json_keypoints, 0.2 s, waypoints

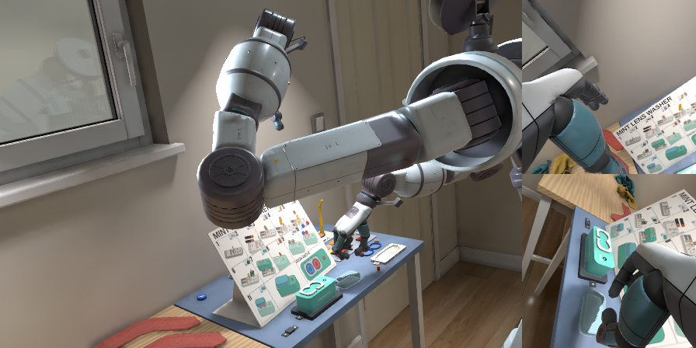R 471 13 86, 10 0 -99, 40 92 4, 10, tips 24 36 133, 26 77 135, 8 54 92. L 536 272 559, 0 0 -100, -100 0 0, 119, tips 22 14 152, 30 -130 154, 6 -130 154. Base. Camera -348 1169 740, 69 -69 -24, -72 -68 -14
{"right": {"points": [458.0, 13.1, 205.0, 464.6, -0.8, 85.1, 476.4, 26.7, 86.3], "thumb": [24.2, 35.5, 132.8], "index": [26.3, 77.3, 134.7], "middle": [8.3, 54.4, 92.1]}, "left": {"points": [535.9, 272.5, 679.3, 466.3, 272.3, 559.4, 605.3, 272.2, 559.3], "thumb": [21.5, 13.7, 151.9], "index": [29.9, -129.6, 153.6], "middle": [5.8, -130.1, 154.5]}, "base": [0.0, 0.0, 0.000]}

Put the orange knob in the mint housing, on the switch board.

{"right": {"points": [457.0, -11.5, 196.2, 462.8, -20.9, 76.3, 472.0, -3.2, 77.0], "thumb": [25.2, 45.5, 128.8], "index": [28.3, 68.3, 130.7], "middle": [8.3, 54.4, 89.1]}, "left": {"points": [536.0, 272.4, 679.3, 466.4, 272.3, 559.4, 605.4, 272.3, 559.2]}, "base": [-0.1, -0.1, 0.000]}
